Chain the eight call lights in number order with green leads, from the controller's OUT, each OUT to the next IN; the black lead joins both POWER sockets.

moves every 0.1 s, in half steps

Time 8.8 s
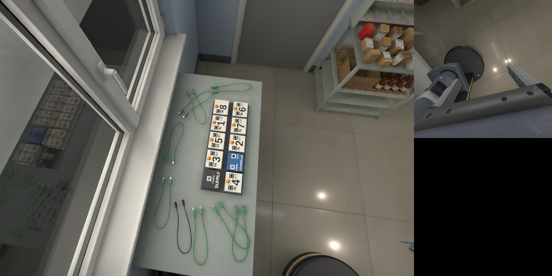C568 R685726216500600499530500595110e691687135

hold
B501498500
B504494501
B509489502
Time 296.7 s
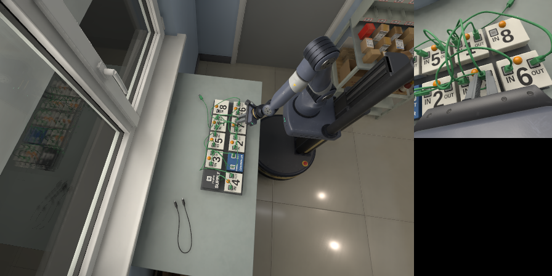C568 R547776388440579510515499599015e607649392

R494504502
R492504502
hold
R495504506
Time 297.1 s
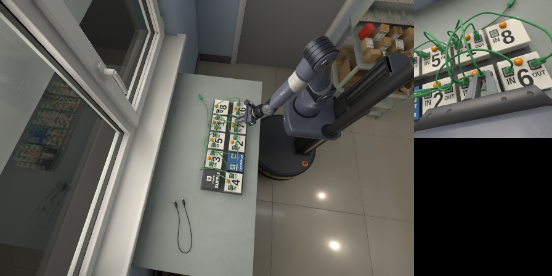C568 R546776388440579510515499599015e606649392

hold
hold
R498504507
hold
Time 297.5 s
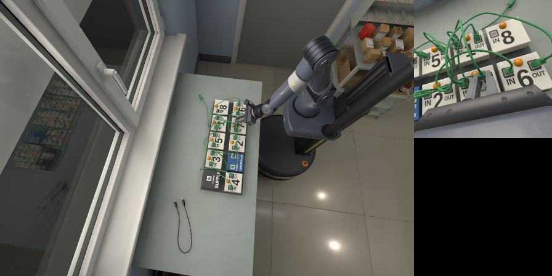C568 R546776388440579510515499599015e606649393

R498504509
hold
R498504507
R500504506
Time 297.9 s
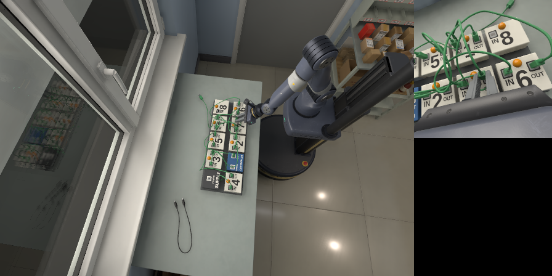C568 R546776389440579510515499599015e606649393

R502504506
R502504506
R502506508
R504504507
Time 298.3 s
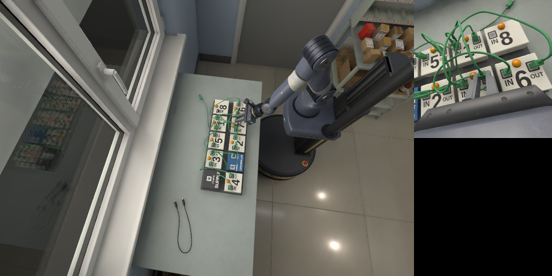C568 R546776389439579509515499599015e606649393

R506504507
R506506505
R507506504
hold
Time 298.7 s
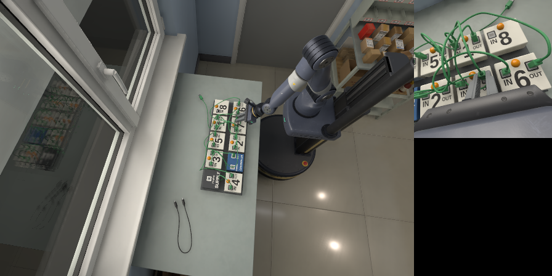C568 R546776390439579510515499599015e606649393

R509506503
R509504502
R509504502
R502504501
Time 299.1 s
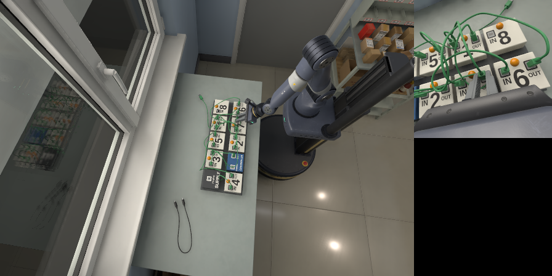C568 R547776390439579510515499599015e606649393

R502506501
R502508501
hold
R504508501
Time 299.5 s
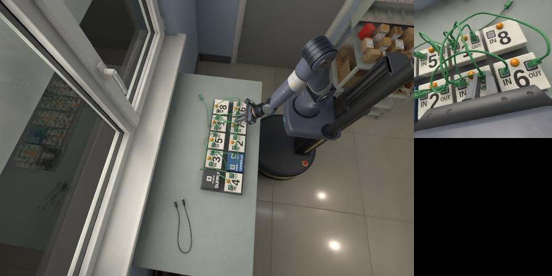C568 R547776390439578510515499599015e606649393

hold
R504508501
R504508501501498496500
R504510501
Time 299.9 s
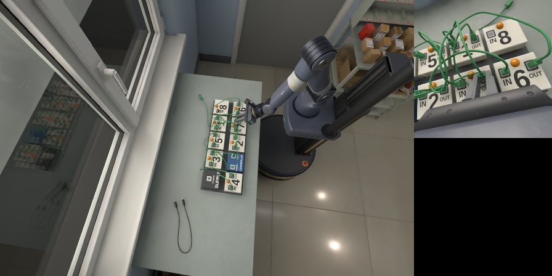C568 R547777390439579510514498599015e605650393

R505512503499500496500
R505512503
R503514503498500494500
R503516503
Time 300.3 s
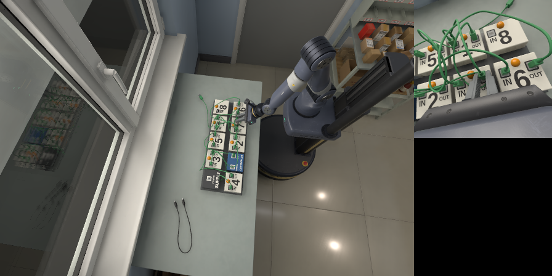C568 R547777390439579509513499599015e605650393

R502516501500500494500
R504520501
hold
R504522501
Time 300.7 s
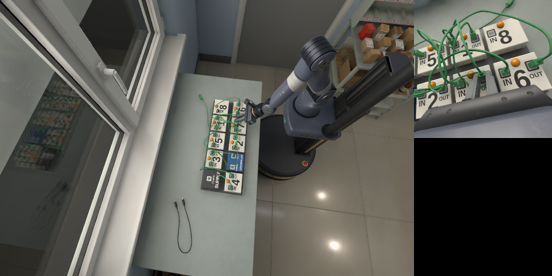C568 R547777390439579510513498599015e604650393

R505524503498498494500
R505522503
R505516503
R502512501
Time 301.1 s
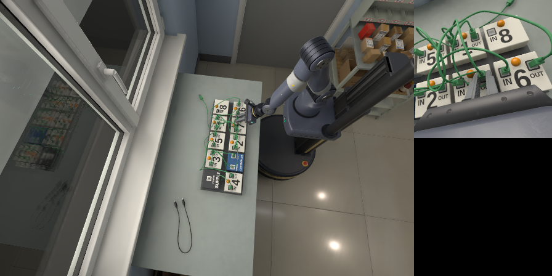C568 R547778390439579509513499599015e604650393

hold
hold
R501500502499500498500
R502498501499500496500
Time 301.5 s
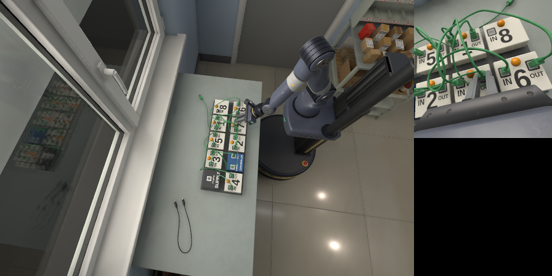C568 R547778390440579509513499599015e604650393

R502492501
R502484501
R502476501499500498500
R501470502
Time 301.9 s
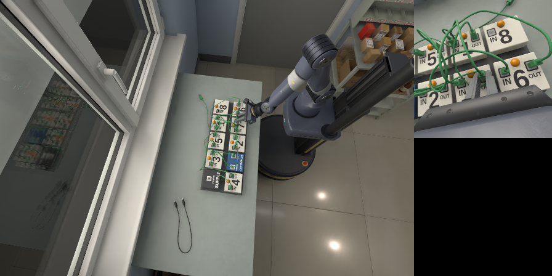C568 R547775390442581508513499599015e606649394

hold
hold
hold
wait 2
R501500504
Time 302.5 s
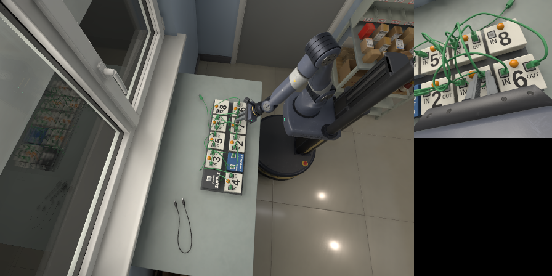C568 R547774390441581508513499599015e608648395

hold
hold
hold
R502500499501500502500
R502502499499500504500
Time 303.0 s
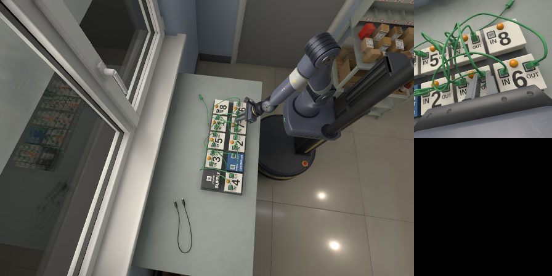C568 R547775390441580508513499599015e608648395

R502502499499500504500
R502502499499500504500
R502504499
R502504501
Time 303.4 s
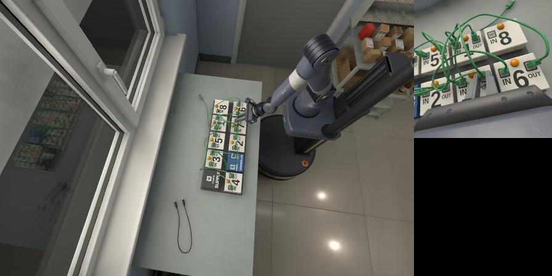C568 R547775390439579508513500599015e607649394

R502504501
hold
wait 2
R501500502
R501502502
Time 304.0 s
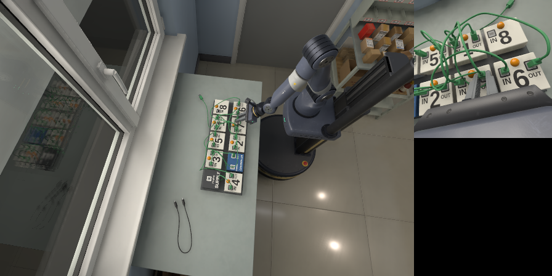C568 R547776390439579508513500599015e606649394

R501504502
R501504502
R502506501
hold
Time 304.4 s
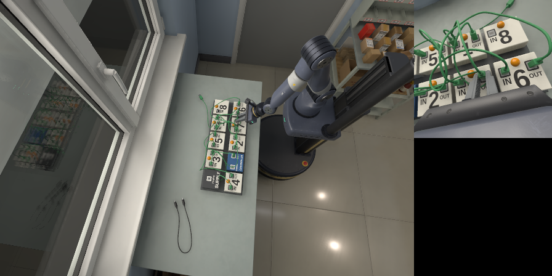C568 R547777390438578508513500599015e605650394

R502504501500500500500
hold
R502504501
hold
hold
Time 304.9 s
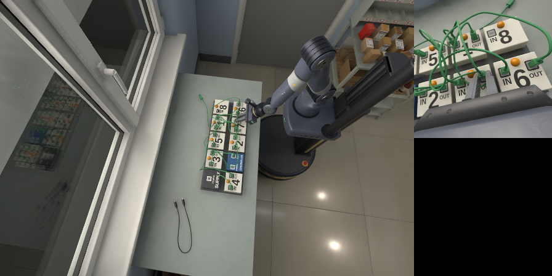C568 R547777390438578508513500599015e605650393

R502506501
hold
R502506501
hold
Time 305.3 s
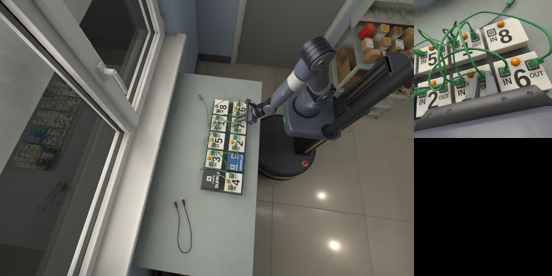C568 R547778390438578508513500599015e604650393

R502506501
hold
R502506501
R502508501
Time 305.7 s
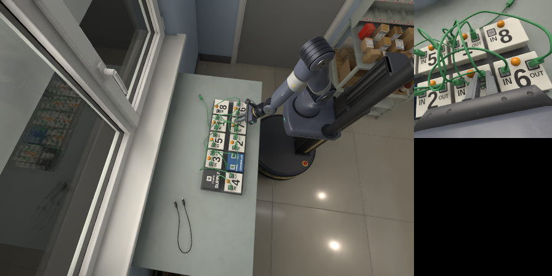C568 R547778390438578508513500599015e604650393

R502510501
R502510501
R502512501
R502512501
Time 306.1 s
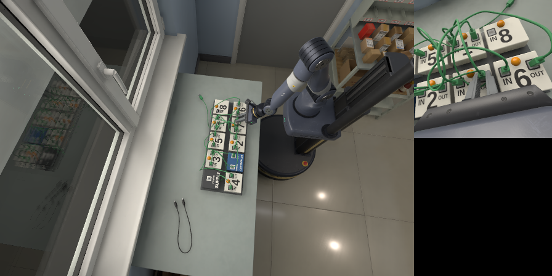C568 R547778390437577508513500599015e603651393

R502514501
R502516501
R502516501
R502518501
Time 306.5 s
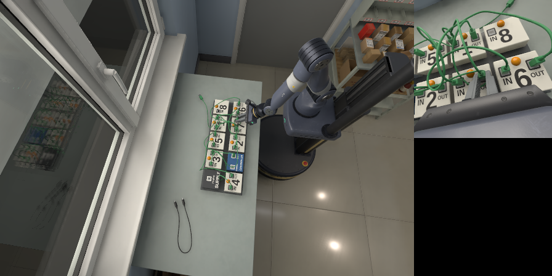C568 R547778390437577508513500599015e603651392

R502520501
R502522501500500494500
R505524503
R505524503
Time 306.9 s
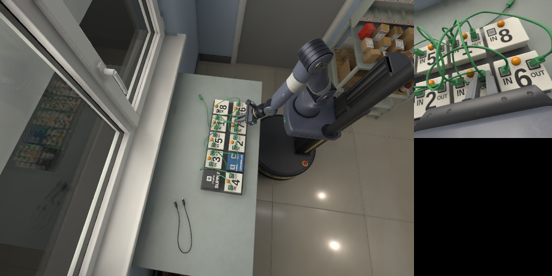C568 R547779390436576509513499599015e602652392

R505526503500500492500
R505528503502500491500
R498500501500500500500
hold
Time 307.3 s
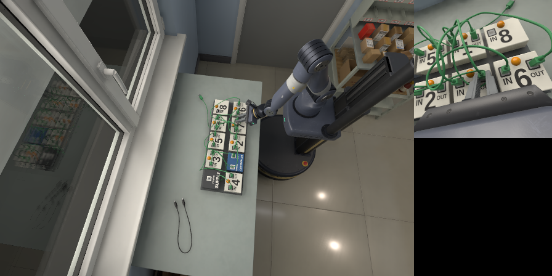C568 R547779390436576509513498599015e602652392

hold
hold
hold
R498494501
R500484500
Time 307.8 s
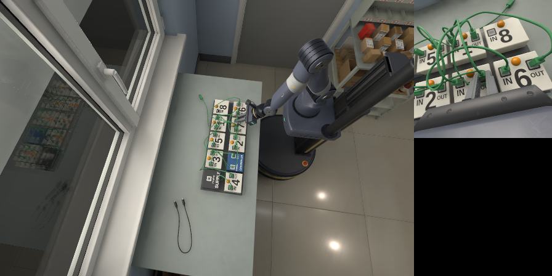C568 R547778390437577509513498599015e603651392

R500472500
R500462500
R501466502
R501478502
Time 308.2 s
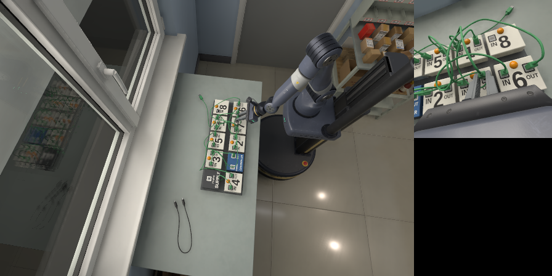C568 R547772390436576509513499599015e609647394

R500488500
hold
hold
hold
hold
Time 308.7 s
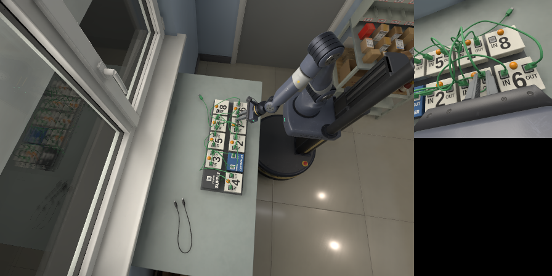C568 R547771390436577509513499599015e610647395

R503506503498500501500
R503514503
R501516504498500499500
R501516502
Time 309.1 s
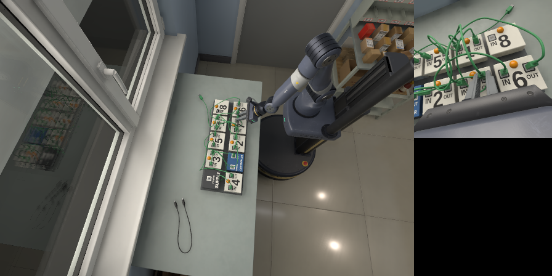C568 R547774390436577508513500599015e608648394

R501514502
R501510502
hold
hold
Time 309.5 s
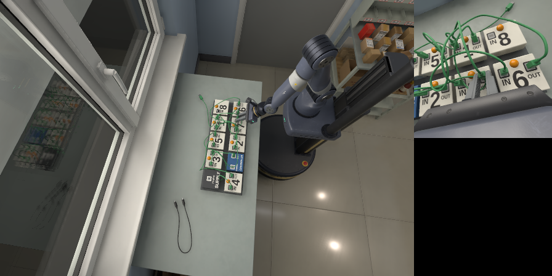C568 R547775391436577508513500599015e606649394

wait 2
R502504499
R500504500
R500504500
R502504499
R504504501
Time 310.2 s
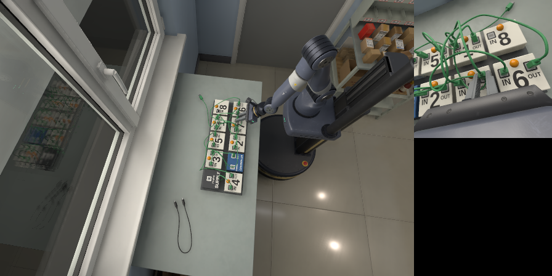C568 R547776391436577508513500599015e606649394

R502504501
R500506500499498498500
hold
hold
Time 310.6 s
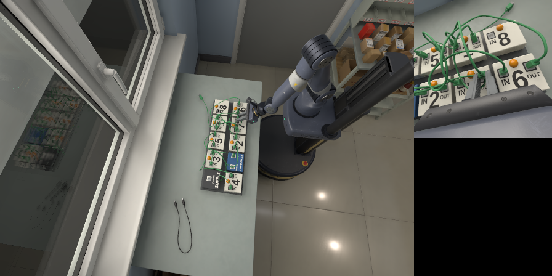C568 R547776391436576508512500599015e606649394

R499504496
R497504497
hold
R498504501
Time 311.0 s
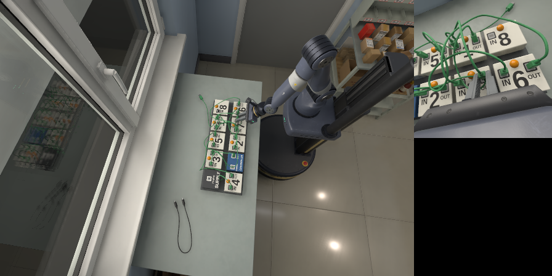C568 R547776391436577508512500599015e605649394

hold
R506502500
R508502500
R508504500
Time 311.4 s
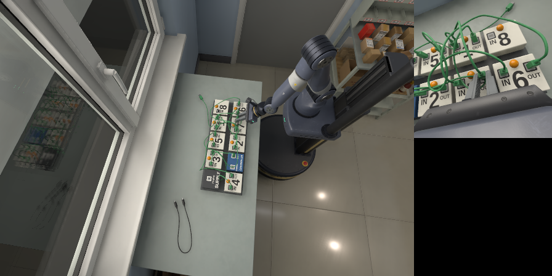C568 R547776391436576508512500599015e605649394

R506504498
R505506496
R507506494
R505506494
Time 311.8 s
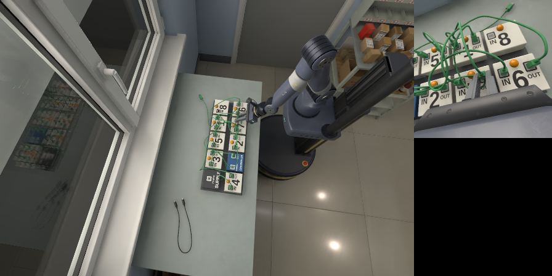C568 R547776391436576508512500599015e605649393

R503506495
R501506496
R499504496
R497504497
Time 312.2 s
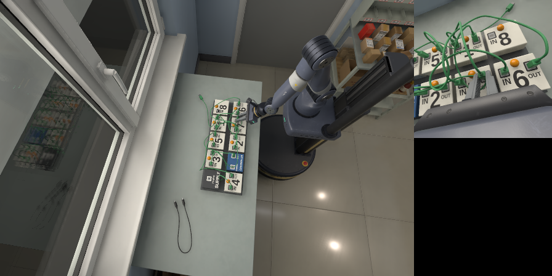C568 R547775390436576508512500599015e606649393

R498504499
R496504501
hold
R496504501
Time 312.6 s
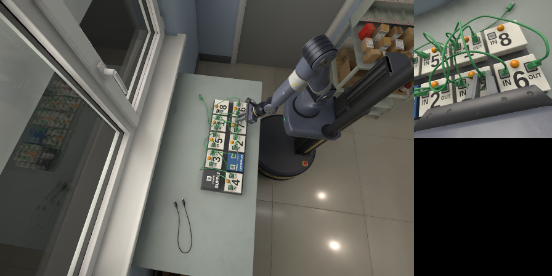C568 R547776390436577508512500599015e606649394

R499504502
R502502501
R504502499
R504504499499498498500
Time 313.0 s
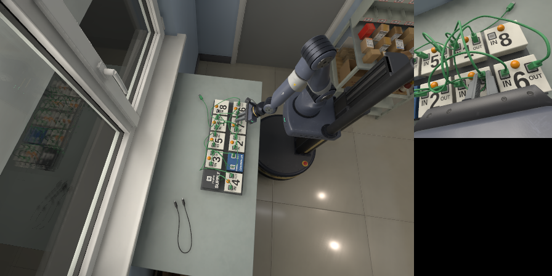C568 R546776391436577508512500599015e605650394

R502504501
R502506501
hold
R502508499499498498500
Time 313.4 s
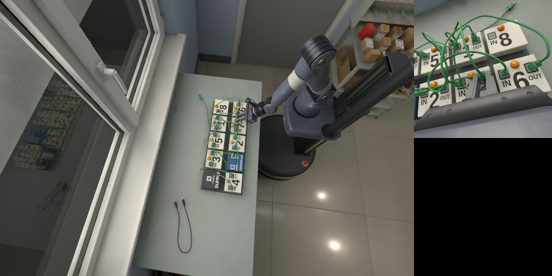C568 R546776391436577507511500599015e605650394

hold
R502510501
R502512501
R502512501499500496500
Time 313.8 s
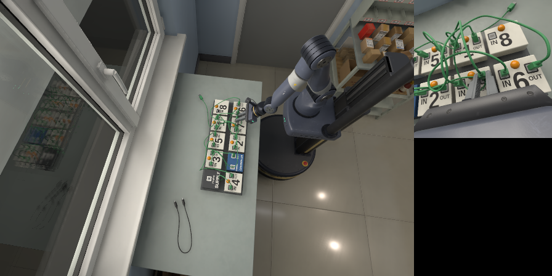C568 R547776391436576507511500599015e605650394

R502514501498500494500
R502516501
R502518501
R502520499500498494500
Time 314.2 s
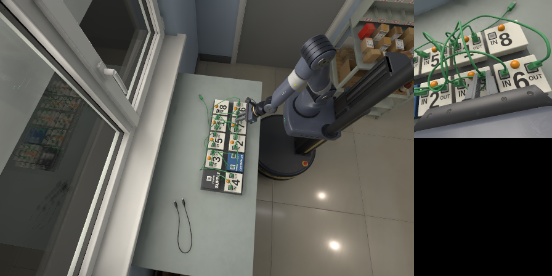C568 R547776391436576506511501599015e605650394

R502520501500498492500
R504518501
R504514501
R504510501
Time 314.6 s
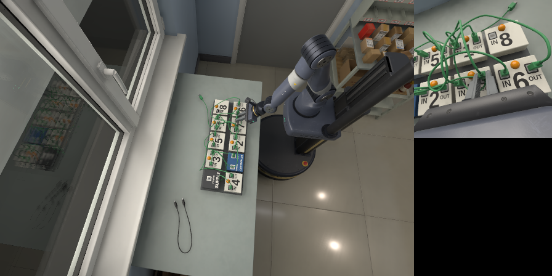C568 R546776391437577506510500600015e605649395

R504508501
R504506501
hold
hold
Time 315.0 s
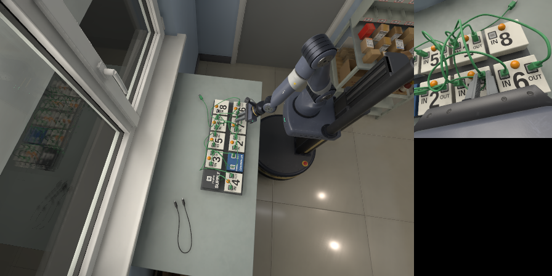C568 R547776391438578506510500600015e605649395

R504506499
R505506494
R507504494
R503504497
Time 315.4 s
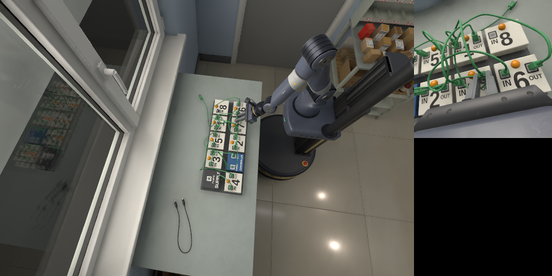C568 R547776390438578507510500599015e606649394

R504506501
hold
hold
R502504499
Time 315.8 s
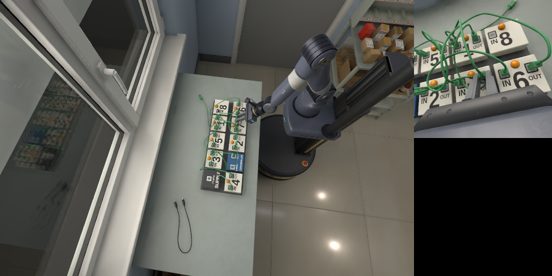C568 R547776391438578506510500599015e605649395

hold
R504506499
R506506498
hold
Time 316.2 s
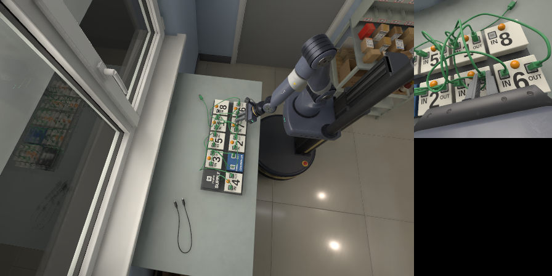C568 R547776391438578506510500599015e605649395

R506504498
R506504500
R507506502
R506506500
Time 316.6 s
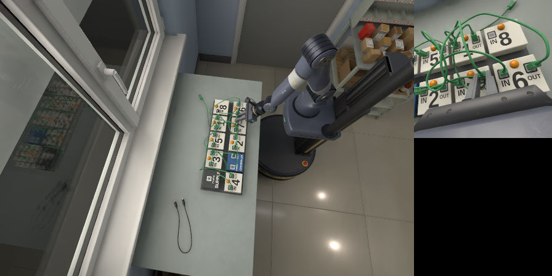C568 R547776391438578506510500599015e606649395

R506504500
R508504500499498496500
R510506499
R510506499
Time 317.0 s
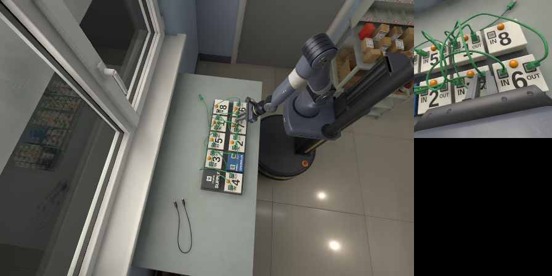C568 R547776391437578506510500600015e606649395

R510506497
R511506495
hold
R508508493
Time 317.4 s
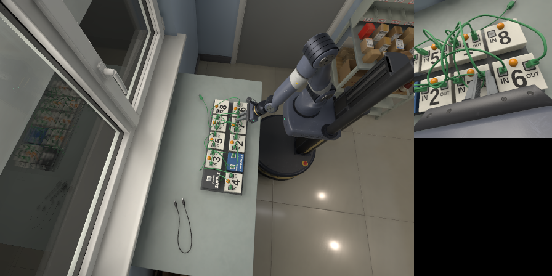C568 R548775391438578506510500600015e607648395

R503506495
R501506496
R499506496
R498506499
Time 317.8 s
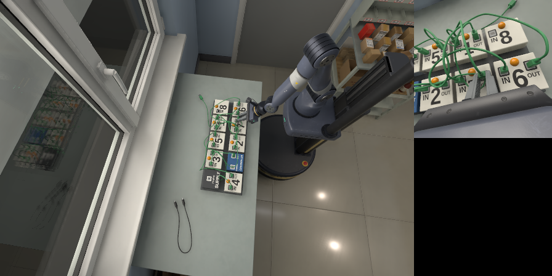C568 R548775390438578506510500600015e607648395

R498504499
R497504497
hold
hold
R500504500
